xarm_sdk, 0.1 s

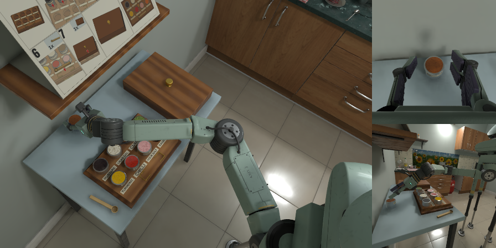R 971 -216 849, 77 -26 -58, -32 -95 0, 68. Base. Camera 535 190 1775, 5 -50 -86, -94 -32 13
arm.set_servo_cartesian([970.8, -215.7, 849.4, 179.7, -54.3, -18.6])
arm.set_gripper_position(482)
base.move(0.0, 0.0, 0.0)

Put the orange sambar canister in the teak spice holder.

arm.set_servo_cartesian([971.9, -216.7, 846.9, 179.6, -54.3, -18.6])
base.move(0.2, -0.1, 0.0)
